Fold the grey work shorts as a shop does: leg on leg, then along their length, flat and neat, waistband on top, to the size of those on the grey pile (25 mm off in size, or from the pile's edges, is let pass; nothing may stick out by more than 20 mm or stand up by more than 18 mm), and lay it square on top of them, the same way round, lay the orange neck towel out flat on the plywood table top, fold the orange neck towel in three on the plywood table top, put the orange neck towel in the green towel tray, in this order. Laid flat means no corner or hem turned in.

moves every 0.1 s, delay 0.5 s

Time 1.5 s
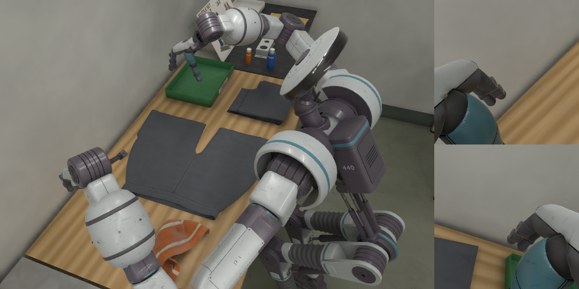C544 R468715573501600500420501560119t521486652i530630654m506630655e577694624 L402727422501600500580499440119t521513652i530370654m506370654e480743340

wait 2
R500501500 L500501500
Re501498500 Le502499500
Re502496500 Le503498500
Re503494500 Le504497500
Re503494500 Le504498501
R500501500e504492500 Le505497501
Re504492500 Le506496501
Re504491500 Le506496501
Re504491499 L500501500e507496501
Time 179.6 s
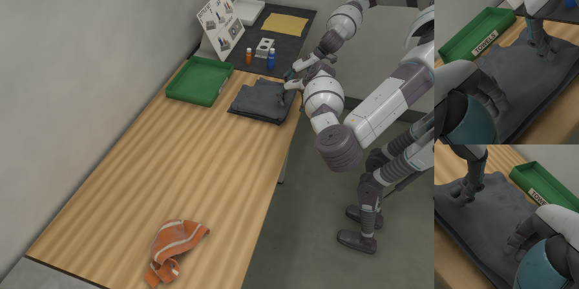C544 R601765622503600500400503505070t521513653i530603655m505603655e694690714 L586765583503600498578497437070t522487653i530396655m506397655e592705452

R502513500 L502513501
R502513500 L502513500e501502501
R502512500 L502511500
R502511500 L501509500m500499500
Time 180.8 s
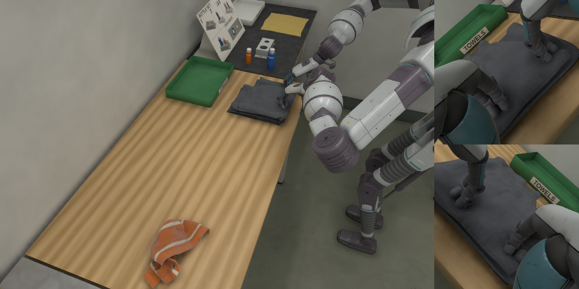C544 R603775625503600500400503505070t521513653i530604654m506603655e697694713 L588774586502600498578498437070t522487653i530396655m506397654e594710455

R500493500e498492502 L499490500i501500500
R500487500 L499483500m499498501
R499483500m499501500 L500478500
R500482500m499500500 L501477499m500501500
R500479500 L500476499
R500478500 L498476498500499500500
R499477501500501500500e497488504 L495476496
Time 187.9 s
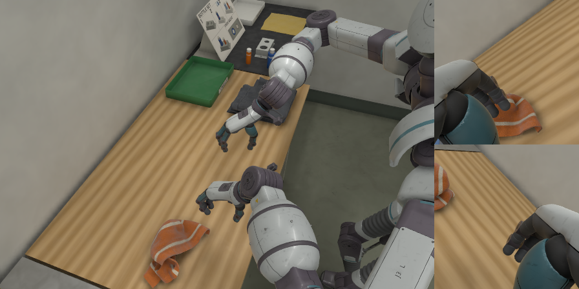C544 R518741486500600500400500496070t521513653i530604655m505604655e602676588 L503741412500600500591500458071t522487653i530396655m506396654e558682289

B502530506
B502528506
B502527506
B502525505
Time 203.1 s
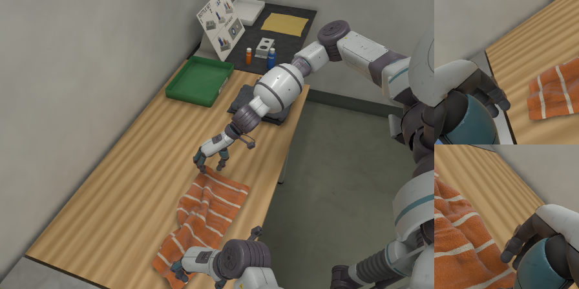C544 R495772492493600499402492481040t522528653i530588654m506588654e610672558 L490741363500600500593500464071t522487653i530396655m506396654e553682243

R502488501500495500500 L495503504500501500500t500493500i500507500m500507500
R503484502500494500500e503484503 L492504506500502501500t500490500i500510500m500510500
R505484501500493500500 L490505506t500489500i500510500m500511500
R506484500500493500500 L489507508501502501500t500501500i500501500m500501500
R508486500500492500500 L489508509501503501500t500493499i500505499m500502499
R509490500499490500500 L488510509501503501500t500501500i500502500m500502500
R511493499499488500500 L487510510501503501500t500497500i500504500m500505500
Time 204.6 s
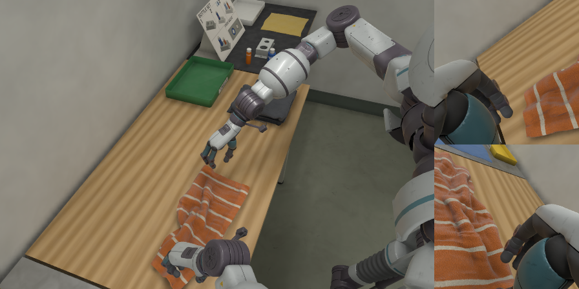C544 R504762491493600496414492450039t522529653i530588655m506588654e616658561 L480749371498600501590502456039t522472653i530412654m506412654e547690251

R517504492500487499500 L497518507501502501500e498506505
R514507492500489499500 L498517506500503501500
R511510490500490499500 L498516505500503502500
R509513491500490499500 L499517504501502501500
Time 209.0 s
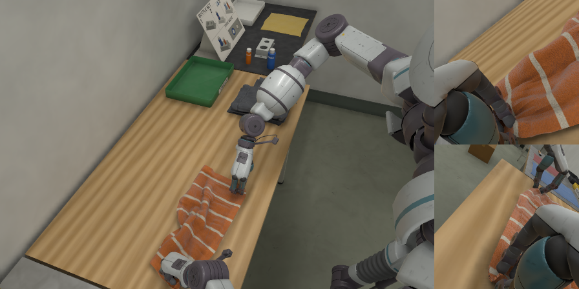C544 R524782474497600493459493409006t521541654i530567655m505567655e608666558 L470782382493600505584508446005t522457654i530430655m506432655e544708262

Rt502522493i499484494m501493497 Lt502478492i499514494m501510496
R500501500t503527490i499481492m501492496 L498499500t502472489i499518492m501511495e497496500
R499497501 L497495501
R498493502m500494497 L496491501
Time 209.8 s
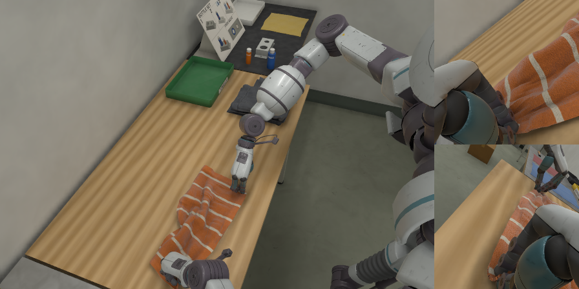C544 R524781474497600493459492409000t521549652i534560654m507557652e608666558 L469781382493600505584508446000t521449653i532439654m506437654e543707262

R496483503i498484493e503490502 L492483504500500501500
R496482504499502499500e505491502 L492482505
R495480505499502499500 L491479506
R494477507500503500500t503518493i492489495 L489477507501500501500
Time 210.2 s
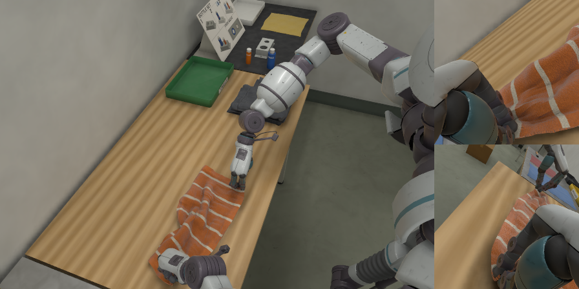C544 R523776475496600493458492409000t520551652i531561654m506557653e610664559 L468776383493600505584508446000t520448652i529437654m506441652e542705263

R495478507 L488478509501501501500
R494476507500503500500i494487494 L486476510501501502500
R493474507500503500500i498484493m501494497 L485475512501501502500
R493473508500503500500e507488502 L484474513501502502500e487491508
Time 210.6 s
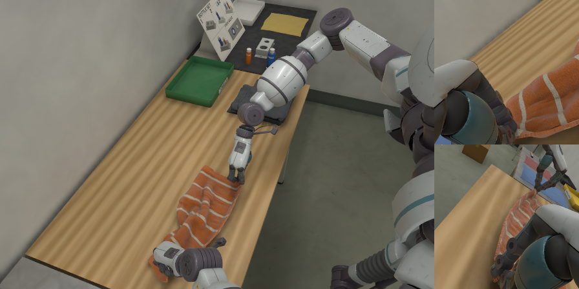C544 R521769476497600493456492411000t521553651i537558654m506557653e611661560 L465769385492600505584509446000t520448652i529437654m506441652e540704263

R492473509500503500500 L483472514502502503500e486490509
R493473510500504500500 L483472515502503503500
R493473510500504500500 L483474516502503503500
R493472510500505500500 L482473518502503503500t503484494i500511495m500501499
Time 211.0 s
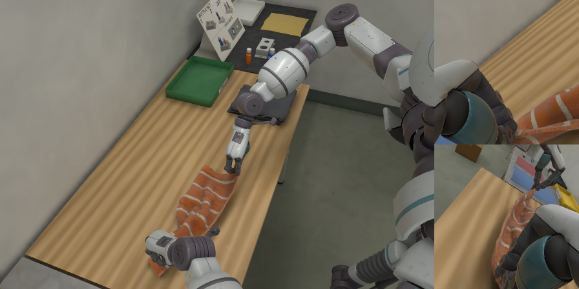C544 R518758479496600493452492413000t518553651i530561655m505559654e616657561 L458758389490599506583512445000t520448652i529437654m506441652e535701267

R495474510500505499500 L481473519503503503500
R496475510500505500500 L482475521503503503500t503485494i500510495m500501499
R496475510500505500500e511491502 L481475521503504504500t502490496i501507497m500499500
R497475511500506500500e510490501 L482476524503505504500t502496498i501503499m500498501
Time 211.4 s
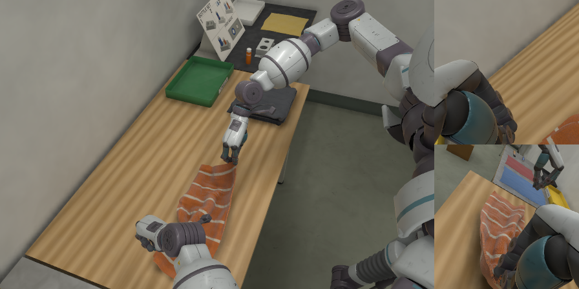C544 R516748483496600493448492415000t519553651i532561654m506559654e618653562 L452748395487599509580516442000t520448652i529437654m506441652e531698270

R497475512500507500500 L480475526503505504500t501501500i501500500m499497502
R498474512500507500500 L479474529503505504500
R498476512500507500500 L479476531503505504500
R498476513500508500500 L479477533504506504500m500499500e482492526
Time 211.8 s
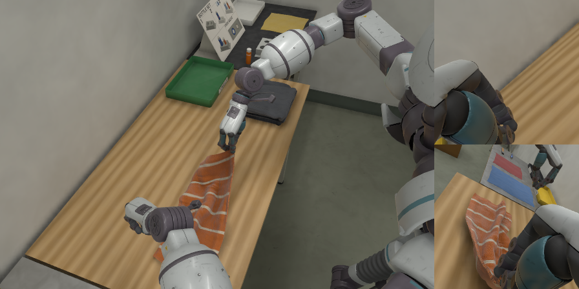C544 R513738487495600494442492419000t519553651i532561654m506559654e623651563 L444737403484598513577521440000t520447652i529436654m506439653e525696276

R499477513500508500500 L478477534504507504500
R500479512500508500500 L478479535504507504500m501500500
R500482512500509500500 L480481537504507504500
R501485512500509500500 L481485537504507503500
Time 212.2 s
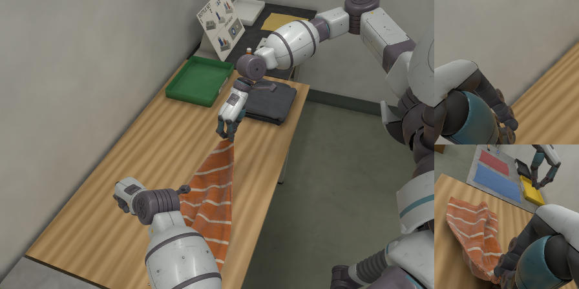C544 R512727492495600494435492424000t519553651i532561654m506559654e628647563 L436727414480596518571527435000t520449652i531435654m505437654e519695284

R501488512500509500500 L482488538504507503500
R502492511500509500500 L484492537504506503500
R503495509500508500500 L486496537504506503500i499501500
R504497508500508501500 L487497536503506503500e491496532
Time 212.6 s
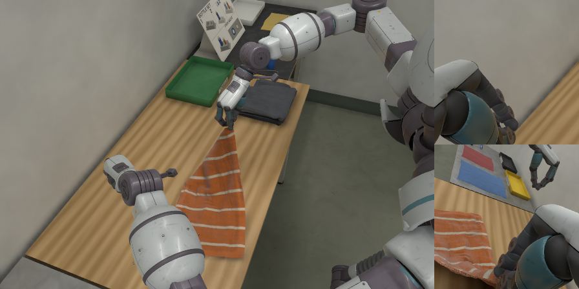C544 R512717497494600495426492434000t519553651i532561654m506559654e635646564 L426717431477594526562535430000t520449652i531435654m506436654e510691299

R504498509500509501500 L488499536503506503500e492496532
R504499509500509500500 L489498536503506504500i500502499e493497533
R504499508500509500500 L490500536503506503500t501498499
R503499508500508500500 L491500536503505503500
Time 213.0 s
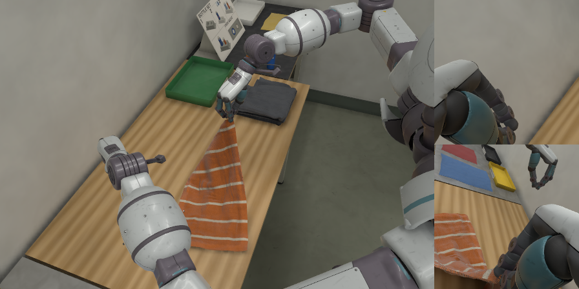C544 R513713502494600495418492443000t519553651i532561654m506559654e640646564 L419713446477591533554541426000t520449652i531435655m506436654e505690313

R503499507500508500500 L492500535502505503500i500501500
R504499507500508500500 L493499535502505503500
R504499507500509500500 L494498534502504503500t501498500
R504499506500508500500 L496499533502504503500
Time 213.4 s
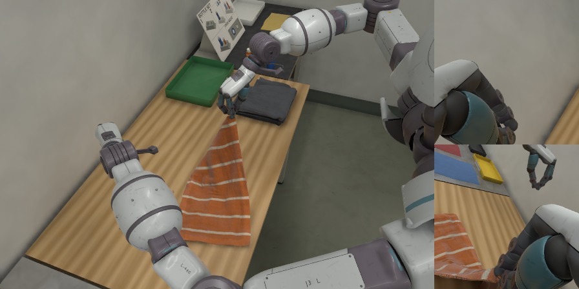C544 R514713505493600496412492454000t519553651i532561655m506559654e644647564 L414713462476589539545545423000t520450652i530436654m506436654e502688327

R504500505500508500500 L496500532502504503500
R504499505500507500500 L497500531502504503500m500501499
R503500505500507500500 L498500530501503503500e502496532
R503499505500507500500 L499500528501503503500e503495530
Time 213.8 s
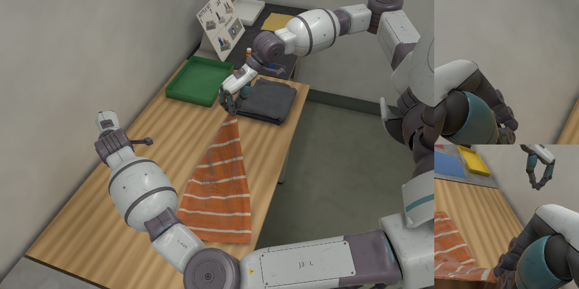C544 R515712508493600497407492463000t519553651i532561655m506559654e647648564 L412712474476587543538549421000t520449652i531435655m506436654e501688338

R504499504501507500500 L499499526501503503500
R504500504501506500500 L500501524501503502500
R503500503500505501500 L501500522501502502500i500502499
R503500503500505501500 L501499520501502502500
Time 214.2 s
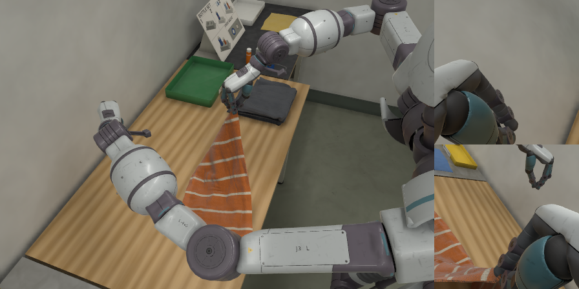C544 R517712510493600498404492474000t519553651i532561655m506559654e650649563 L410712488476585546532552421000t520449652i531435655m506436654e502688353

R503500502500504500500 L501500519501502502500
R503500502500504500500 L501500516501502501500
R502500502500504500500 L501500515
R502500502500503500500 L501500512500501501500
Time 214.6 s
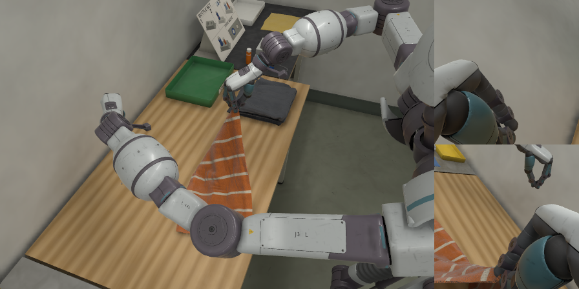C544 R518712512493600499402492483000t519553651i532561655m506559654e652650563 L410712498476584548526554420000t520449652i531435655m506437654e503687366

R501499501500502500500 L501500510500501501500e501494510
Le500495504
hold
L500499500
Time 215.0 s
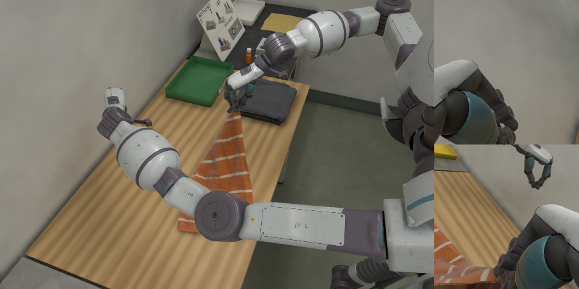C544 R519712513492600499401492489000t519553651i532561655m506559654e655650563 L411712507476583550523555420000t520449652i531436654m506437654e506685377

hold
hold
hold
R501500500
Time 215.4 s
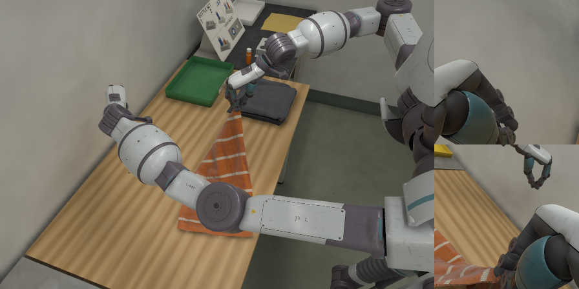C544 R520712514492600499401492491000t519553651i532561655m506559654e655651563 L411712509475583551522556420000t520449652i531436654m506437654e506684380

hold
R499501501 L500500496t501500500i499500500m500498500
R495502502 L501500490500499499500t501511501i500489502m500490501
R491504504 L502500483499498499500t501524501i500479502m500476501
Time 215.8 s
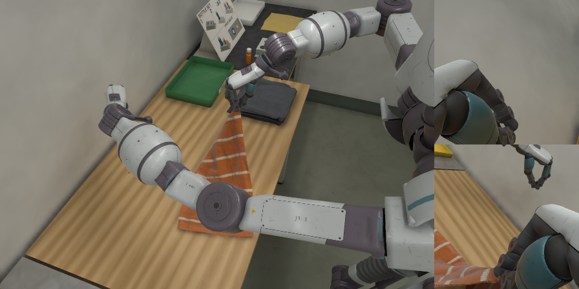C544 R520712514492600499401492491000t519553651i532561655m506559654e655650563 L411712509475583551522556420000t520449652i531436654m506437654e506684380

R487504505500500501500 L503500479498497498500t501526500i500473500m500473500
R486505506 L504500476498496498500i499482499m500481500e490498464
R485506506500499501500 L505500474498496497500t500508500i499491499e490496462
R483508508500499502500 L506500472497496497500
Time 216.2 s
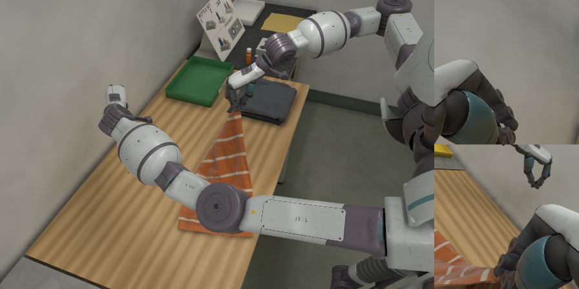C544 R520712514492600499401492491000t519553651i532561655m506559654e655650563 L411712508475583550522555420000t520450653i530435655m506435654e506684380

R481510509500499502500e486495502 L507501470497496496500
R479510509500499502500 L508500468497496496500
R478510510500499502500 L509500466497495496500
R477512509500499502500 L510500464496495496500
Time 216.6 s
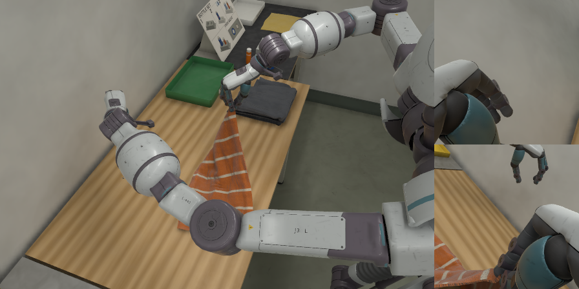C544 R514714516491600499401491491000t519553651i532561655m506559654e651650563 L412712500475585547527553420048t521476653i530408655m506407654e503685367

R476513511500499502500 L511500463496494496500
R474514511500498502500 L511500462496494496500
R473515512500498503500 L513501461496494495500e501496461
R473516511 L514501461496494495500e502495462
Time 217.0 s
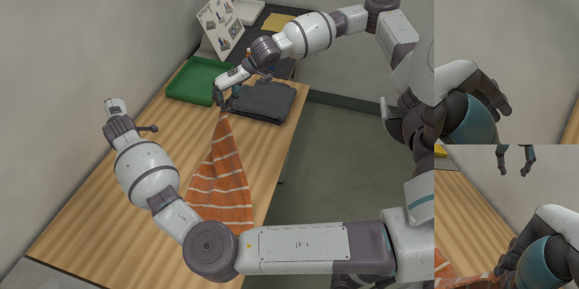C544 R505719520489599498401488489000t519553651i532561654m506559654e643648564 L416712485476588541536548420051t521478653i530407655m506406655e499683347

R472517512500499503500 L516500461495493495500e504495463
R472518511500499503500 L517501461495493495500e506497465
R471519512500499503500 L518501461495493495500e506497465
R472521511500499503500 L520501462495493495500e507497466
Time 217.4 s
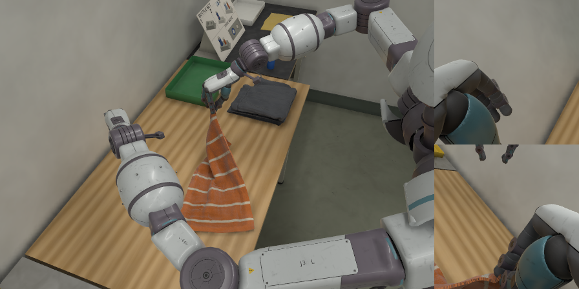C544 R496724524486599498402486486000t519553651i532561654m506559654e636647564 L420712471476591535544542421051t521478653i530407655m506406655e499682334

R472523512500499503500 L522502462495493495500
R472523511500499503500 L522501464495493495500
R472524511500499503500e470505493 L524503464496492495500
R472525511500499503500 L525504465497491496500
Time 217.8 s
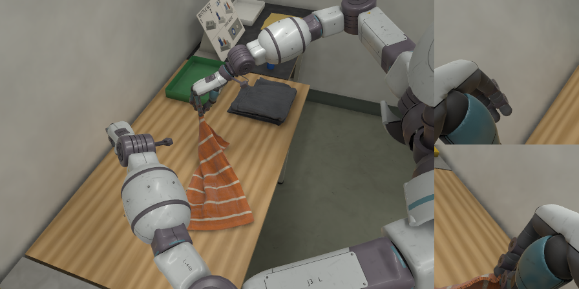C544 R483732529483598497403482485000t519553651i532561654m506559654e622647562 L427713452479594526556533424051t521478653i530407655m506406655e502681315

R472524512499499503500 L526505465498491496500
R474525511499499503500 L527507466498492496500
R474525512500499504500 L527509467497492496500e514499471
R475524512500499503500 L527509468497492497500e513498473
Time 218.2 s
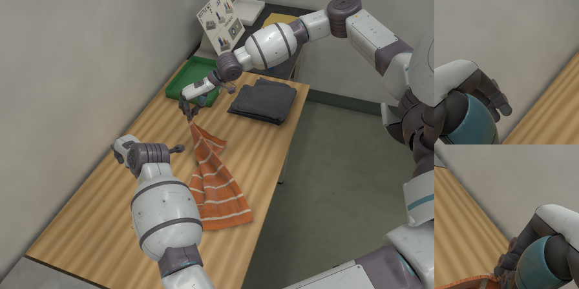C544 R471742533479598496404479483000t519553651i532561654m506559654e610650560 L437714437483597519566525429051t521478653i530407655m506406655e505681302

R474522511500499503500 L528510469497492497500e514500474
R475522510500499503500 L529513470498492496500e515503476
R475518510500499503500 L527510472498492497500e514501477
R477518510500499503500 L527511473498493497500
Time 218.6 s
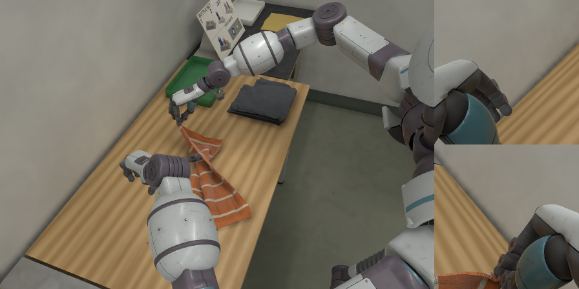C544 R460752538476597495405475481000t519553651i532561654m506559654e600658557 L448716422485598514575521438051t521478653i530407655m506406655e511682289

R478518509500499503500 L527513475498493497500
R479516509 L526511477498493497500
R480514508500500502500 L525510479498494497500
R482514507500500502500 L524510480498494497500
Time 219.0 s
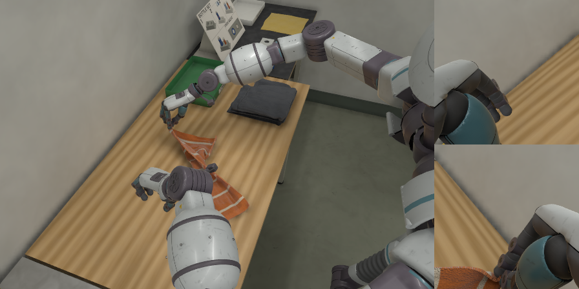C544 R449760542473596494406472480000t519553651i532561654m506559654e592672552 L459720410487599510583517447051t521478653i530407655m506406655e518682278

R483513506500499503500 L523510482498495498500e510499487
R485511506 L521509484498495498500e509498489
R487510506 L519508486498496498500e508499490
R487507505500500501500 L517507488499496498500
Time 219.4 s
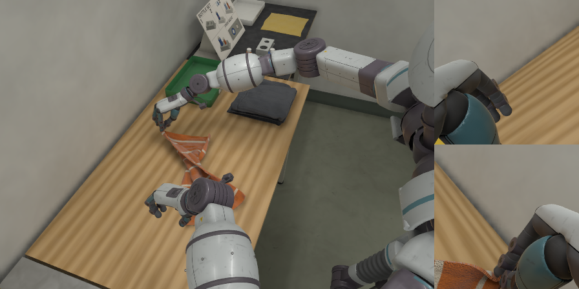C544 R441766545471595493407470479000t519553651i532561654m506559654e587682547 L469724401489599507588513454051t521478653i530407655m506406655e522683272

R490508504500500501500 L516509489499496498500
R492506502 L512506492
R496502502501500501500 L506502496
R499501500 L502500499
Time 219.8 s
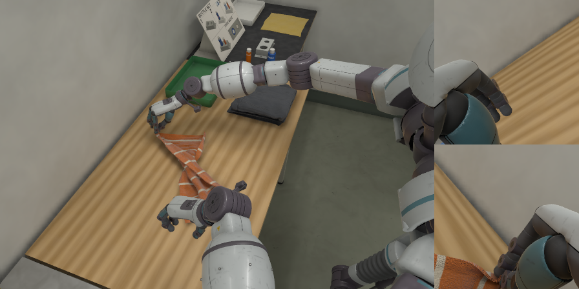C544 R434771548468594492408467478000t519553651i532561654m506559654e578692538 L479728393491600504591510461051t521478653i530407655m506406655e528683265

hold
hold
hold
hold
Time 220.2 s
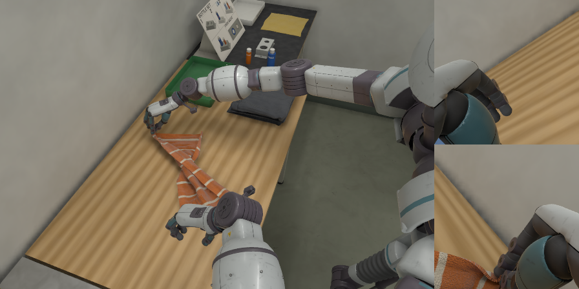C544 R431774549467594492409466477000t519553651i532561654m506559654e574695534 L484731389492600503593508464051t521478653i530407655m506406655e530684263

L499500499
hold
hold
hold
R499500500t504515494i497487494m501497497
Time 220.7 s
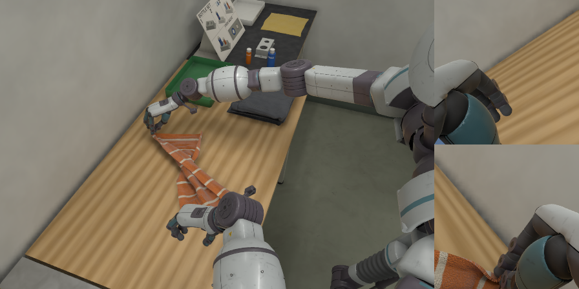C544 R431774549467594492409466477000t519553651i532561654m506559654e574695534 L484731389493600503593508464051t521478653i530407655m506406655e530684263

R499501500t503498499i499501499m500509500
R498501500t503478502i500522501m499523503
R499502501t503472503i499530501m499535504
R499502501t503469502i498526499m500524500
Rt500485500i499515499m501512498
R499501500t500495499i500505499
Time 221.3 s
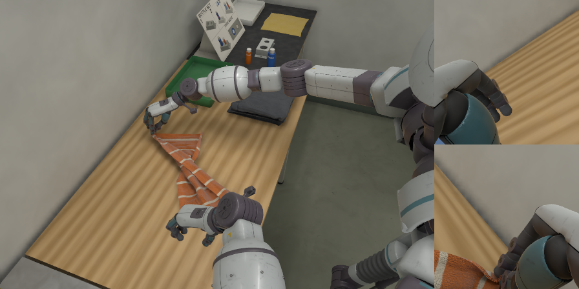C544 R430774549467594492409466477000t519553651i531561655m506560653e574695533 L484731389493600503593508464051t521478653i530407655m506406655e530684263

Rt500501500
hold
hold
hold
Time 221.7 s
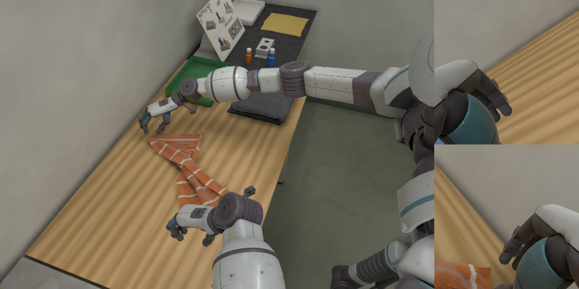C544 R430774550467594492409466477042t522527654i530589655m505591656e573696533 L484731389493600503593508464051t521478653i530407655m506406655e530684263

hold
R502492499500501499500 L500501502500501500500
R504483498e509481515 L499502504500503500500
R506475497500502498500e512473520 L498503506500505500500
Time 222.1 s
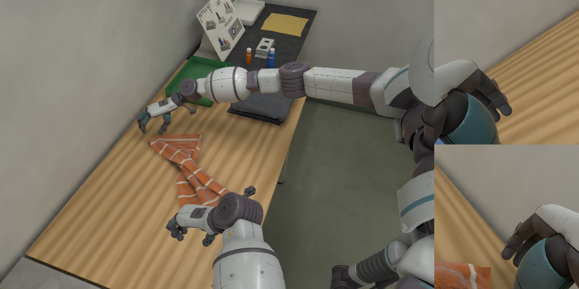C544 R430774550467594492409466477051t522522653i530594654m506594654e573696532 L484731389493600503593508464051t521478653i530407655m506406655e530684263

R509475497500502497500e513472520 L498503506500506500500
R511476495500503497500 L498504507500507500500
R512478495500503497500 L496504508500507500500
R515480492500504497500 L496504508500508500500
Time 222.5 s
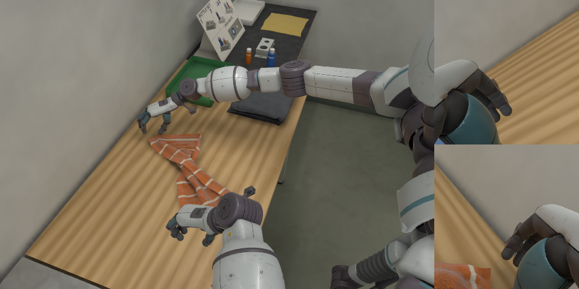C544 R430773549467594492408466478051t522522653i530594654m506594654e573695533 L484731390493600503593508463051t521478653i530407655m506406655e530684263

R518483490500505497500 L496505509500509500500
R521484486500506497500 L496504509501509500500
R522485484500506497500e511456513 L496504509501508500500
R522487483499505497500e511462510 L497504508500508500500
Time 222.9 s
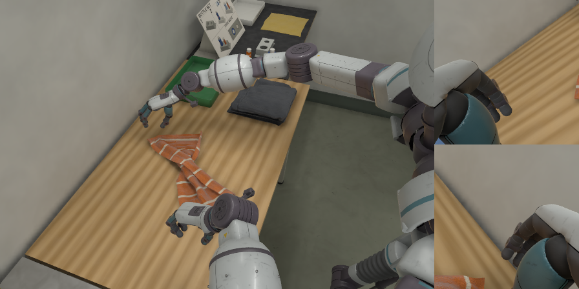C544 R435762547471595494406470482051t522522653i530594654m506594654e580681543 L483733393493600503588508454051t521478653i530407655m506406655e529685264

R522491483499504497500e514476509 L497505508500507500500
R521492483499504497500e518488509 L497504508500507500500
R523492480499505497500e525504511 L497504508500507500500
R530490474500506497500e532511512 L496504509501509501500e496497503
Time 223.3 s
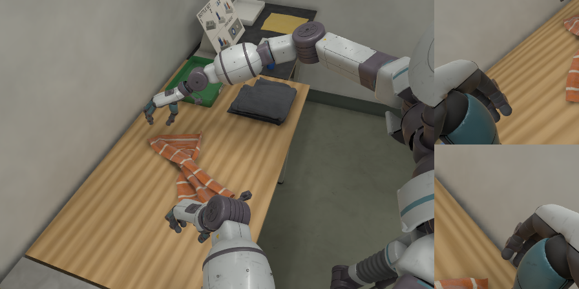C544 R442756544474596497404473488051t522522653i530594654m506594654e584668549 L481734396494600504583508444051t521478653i530407655m506406655e529685265

R537489469500508496500 L496506511501511500500
R540487465500508496500 L495506512500512500500
R541490463500508496500 L494507513500512500500
R541494462500508496500 L494508514500512500500
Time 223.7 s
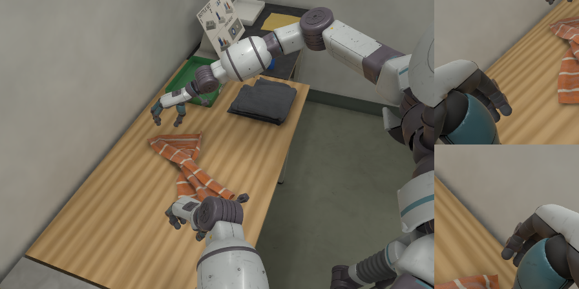C544 R451752537477597498403477495051t522522653i530594654m506594654e590657553 L480736400494600505576507436051t521478653i530407655m506406655e527685266

R540497462499509496500e516500504 L494507514500512500500
R539499464499509496500e512499503 L494507513501512500500
R537500465499509497500e508501502 L494507513501513500500
R537504465499508497500 L495508513500513500500
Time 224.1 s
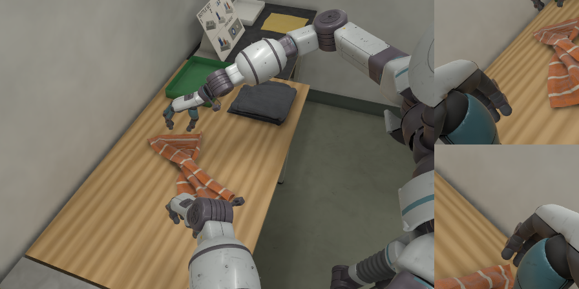C544 R468747522482598501402482507051t522522653i530594654m506594654e606662559 L478739405495600506564508424051t521478653i530407655m506406655e524684269

R535504465500508498500 L494506513500512500500
R534505465500508498500 L494506514500512500500
R533507465499508497500e494507497 L494507513500512500500
R532508466499508497500e491507497 L495506512501511500500
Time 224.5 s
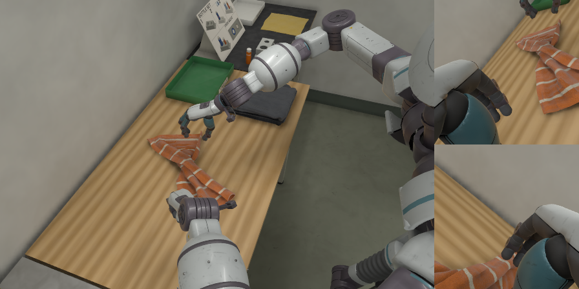C544 R485746507486599502403486520051t522522653i530594654m506594654e612662560 L475742411496600507549508413051t521478653i530407655m506406655e521684274

R530508467499508498500e488508496 L495506511501511500500
R530512468500508498500e485512495 L496508511500510500500
R527510470500507498500 L495505512500510500500
R525510471500506498500 L495505510500509500500
